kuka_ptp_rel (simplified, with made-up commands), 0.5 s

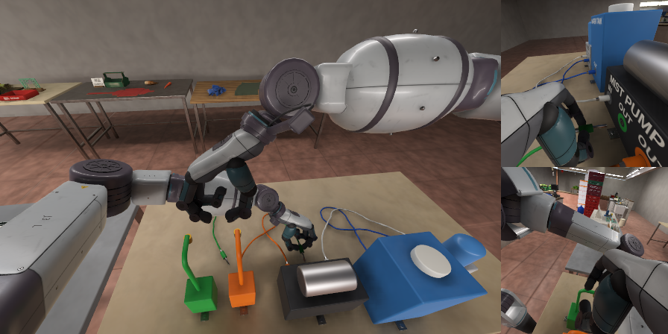R joints 112 47 -91 135 123 -52 2, 319 26 1255, -38 4 -93, 9 100 0, 10, tips 24 37 134, 26 80 135, 9 55 93. L joints 83 16 -108 97 106 -34 -10, 413 -231 879, -46 -6 -89, -13 99 0, 2, tips 25 -41 133, 27 -71 136, 9 -56 79. Torso joints 558. Base. Camera 126 -10 1547, 75 -9 -65, -11 -99 0

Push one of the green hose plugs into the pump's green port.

R: PTP_REL {A1 0.03, A2 0.00, A3 0.00, A4 0.05, A5 -0.02, A6 0.03, A7 0.06}
R: GRIP(9.7)
L: PTP_REL {A1 -0.01, A2 0.07, A3 -0.10, A4 0.26, A5 -0.31, A6 0.16, A7 0.30}
L: GRIP(0.0)
L: SET_thumb({thumb_x 0.0, thumb_y 1.0, thumb_z 0.1})
L: SET_index({index_x 0.0, index_y -1.0, index_z 1.0})
L: SET_middle({middle_x 0.0, middle_y 0.4, middle_z 1.5})
